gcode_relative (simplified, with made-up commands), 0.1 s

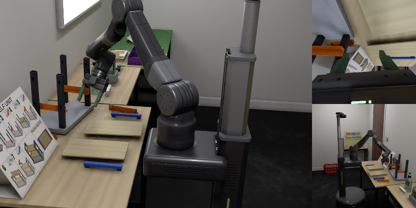R 483 -343 930, 29 55 -79, -95 26 -17, 76. Base. Camera 36 1462 1669, 7 -92 -37, -100 -8 3

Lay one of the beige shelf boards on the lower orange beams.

G91 G1 X-17.8 Y10.6 Z-3.2 A1.1 B-4.7 C6.0 S75.6
